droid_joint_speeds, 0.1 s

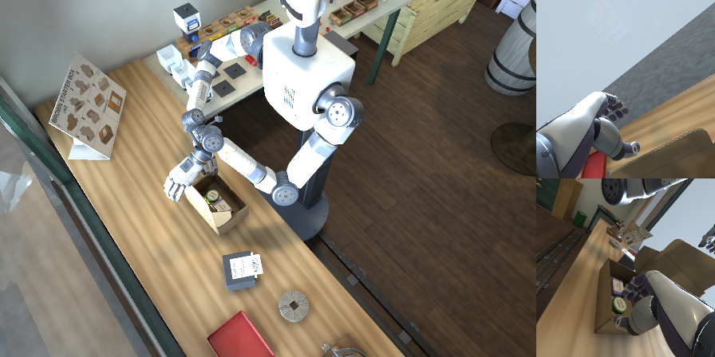R joints 9 51 -42 111 86 -38 -54, 395 -118 915, 8 32 -94, 29 90 33, 36, tips 15 21 124, 21 72 125, 4 73 125, -13 73 121, -28 75 109. L joints 38 0 -40 106 -10 -98 40, 589 5 1131, 25 2 -97, -97 -5 -25, 57, tips 15 -11 124, 21 -83 125, 4 -83 125, -13 -83 121, -28 -85 110. Torso joints 845. Base. Camera 759 661 2244, -33 -39 -86, -77 63 2

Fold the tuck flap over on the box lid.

[-0.38, -0.51, 0.75, -0.94, 1.45, -0.96, -1.98, 0.62, 0.000, 0.000, 0.000, 0.000, 0.000, 0.000, 0.000, 0.000, 0.000, 0.000, 0.000, 0.000, 0.000, 0.000, 0.000, -0.02, 0.21, -0.26, -0.07, 0.10, 0.18, 0.32, 0.40, 0.000, 0.000, 0.000, 0.000, 0.000, 0.000, 0.000, 0.000, 0.000, 0.000, 0.000, 0.000, 0.000, 0.000, 0.000, -0.003, 0.000, 0.000, 0.00]
